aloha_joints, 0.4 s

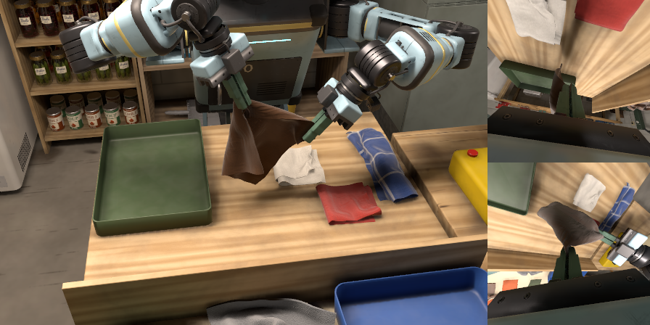R joints 137 30 -74 86 110 -93 27, 535 -89 298, 8 37 -92, -59 77 26, 3. L joints 124 40 -81 102 114 -66 -28, 510 57 183, 1 -63 -77, 100 2 -1, 2. Torso joints 368. Base. Camera 1396 -199 832, -78 10 -62, 14 99 -1
[2.169, 0.697, -1.419, 1.778, 1.988, -1.144, -0.491, 0.02, 2.383, 0.524, -1.286, 1.499, 1.922, -1.628, 0.474, 0.03, 0.368, 0.000, 0.000, 0.000]

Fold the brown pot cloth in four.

[2.304, 0.641, -1.421, 1.680, 2.014, -1.377, -0.486, 0.00, 2.362, 0.587, -1.288, 1.549, 1.978, -1.590, 0.568, 0.03, 0.369, 0.000, 0.000, 0.000]
